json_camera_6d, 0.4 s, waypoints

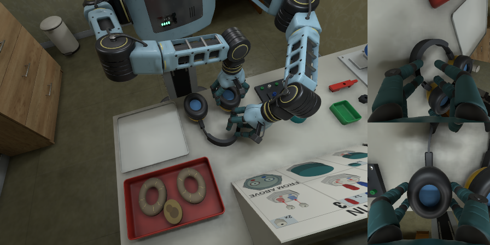R 168 -102 694, 14 49 86, -96 29 -1, 74, tips 19 -44 130, 19 47 131, -19 48 131, -19 -45 131. L 173 13 625, -43 29 85, -81 -54 -23, 20, tips 19 18 131, 19 -18 131, -19 -19 131, -19 18 131. Base. Camera 626, -13 -49 -86
{"right": {"position": [0.168, -0.102, 0.694], "rotation": [0.249, 0.821, -0.513, -0.958, 0.286, -0.007], "gripper": 0.074, "thumb": [0.019, -0.044, 0.130], "index": [0.019, 0.047, 0.131], "middle": [-0.019, 0.048, 0.131], "ring": [-0.019, -0.045, 0.131]}, "left": {"position": [0.173, 0.013, 0.625], "rotation": [-0.389, 0.793, -0.469, -0.813, -0.535, -0.231], "gripper": 0.020, "thumb": [0.019, 0.018, 0.131], "index": [0.019, -0.018, 0.131], "middle": [-0.019, -0.019, 0.131], "ring": [-0.019, 0.018, 0.131]}, "base": [0.000, 0.000, 0.000]}

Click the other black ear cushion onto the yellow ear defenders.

{"right": {"position": [0.170, -0.094, 0.706], "rotation": [0.248, 0.823, -0.511, -0.960, 0.281, -0.013], "gripper": 0.059, "thumb": [0.019, -0.013, 0.126], "index": [0.019, -0.002, 0.119], "middle": [-0.019, -0.002, 0.119], "ring": [-0.019, 0.003, 0.118]}, "left": {"position": [0.174, 0.016, 0.630], "rotation": [-0.389, 0.790, -0.473, -0.810, -0.538, -0.233], "gripper": 0.020, "thumb": [0.019, 0.018, 0.131], "index": [0.019, -0.018, 0.131], "middle": [-0.019, -0.044, 0.134], "ring": [-0.019, 0.018, 0.131]}, "base": [0.000, 0.000, 0.000]}
